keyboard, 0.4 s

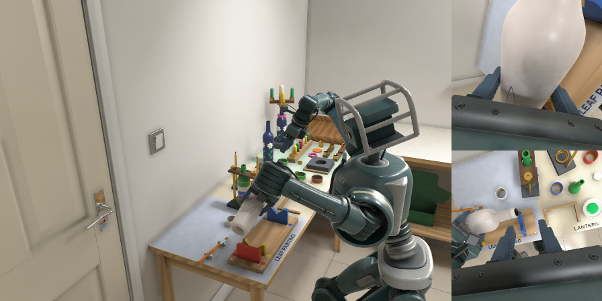R 216 625 1514, -36 90 23, 50 -2 86, 40. L 72 804 1367, -48 82 31, 79 56 -24, 77. Base. Camera 1708, -1 38 92, 100 4 0

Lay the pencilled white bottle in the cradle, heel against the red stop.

L> d41 f50 s4 k14 e2 j1 x10
